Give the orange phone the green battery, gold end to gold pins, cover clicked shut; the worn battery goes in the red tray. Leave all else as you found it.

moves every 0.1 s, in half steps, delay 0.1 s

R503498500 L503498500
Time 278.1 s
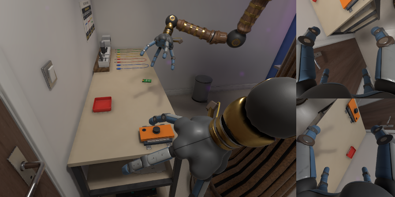C534 R515590492468572438410457496196t500390679i609500679m500609679r391500679e636558506 L514590313453583529583531546195t500610679i610500679m500390679r390500679e630563347

Ri503500499r497500499
Ri513500494r487500494
Ri523500489r477500489 L502500499
Ri526500486r474500486
Ri521500486r479500486
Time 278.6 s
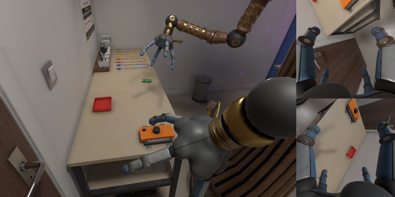C534 R515590492468572438410457496196t500390679i631500669m500609679r369500669e636558506 L514590313453583529583530546195t500610679i610500679m500390679r390500679e630563347

Ri514500489r486500489
Ri505500495r495500495
Ri508500493r492500493
Ri505500496r495500496
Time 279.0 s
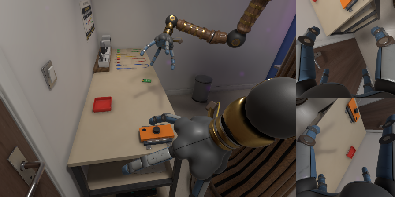C534 R515590492468572438410457496196t500390679i641500662m500609679r359500662e636558506 L514590313453583529583530546195t500610679i610500679m500390679r390500679e630563347

Ri505500496r495500496 B501498504
Ri502500498r498500498 B504495514
B508490527
B511484540
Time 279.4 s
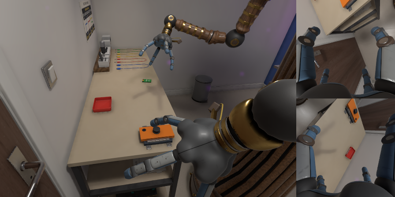C534 R512589489470571437410457494196t500390679i644500659m500609679r356500659e634558506 L516590310452583528582531549195t500610679i610500679m500390679r390500679e630563347

Ri503500497r497500497 B515479551
Rr497500497 B518476560
B520474567
B521473572
